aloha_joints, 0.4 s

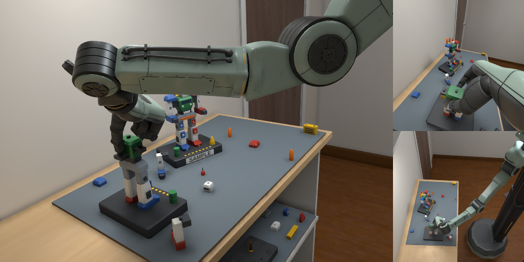R joints -41 45 52 -45 -103 135, 692 305 204, 46 -2 -89, -5 -100 -1, 23, tips 20 25 149, 20 79 149, 9 54 76, -13 52 67. Torso joints 762. Base. Camera 137 724 476, 61 -71 -36, -78 -62 -8
[-0.719, 0.786, 0.903, -0.785, -1.804, 2.362, 0.20, 0.020, 0.025, 0.149, 0.020, 0.079, 0.149, 0.009, 0.054, 0.076, -0.013, 0.052, 0.067, 0.762, 0.000, 0.000, 0.000]

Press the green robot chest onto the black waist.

[-0.720, 0.789, 0.901, -0.788, -1.809, 2.357, 0.07, 0.021, 0.047, 0.144, 0.023, 0.063, 0.145, 0.009, 0.053, 0.076, -0.013, 0.052, 0.067, 0.762, 0.000, 0.000, 0.000]
